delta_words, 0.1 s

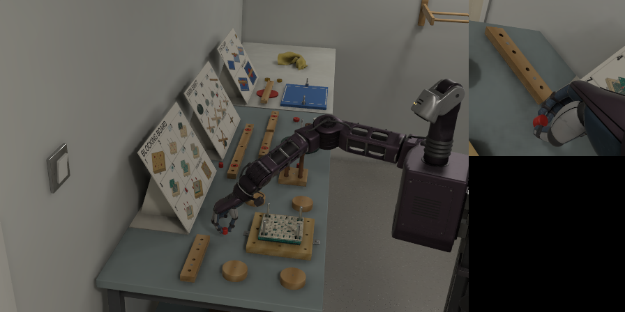R -3 952 1429, 0 100 0, -100 0 -10, 11, tips 13 26 104, 20 51 105, 5 49 105, -8 34 52, -17 33 47. Base. Camera 991, 1 44 90, 100 -3 0

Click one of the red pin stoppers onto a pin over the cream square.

R right 17 up 39 near 4 tipaway 0 close 11t501508498i499495498m500496498r500500499l500500498 B500500500
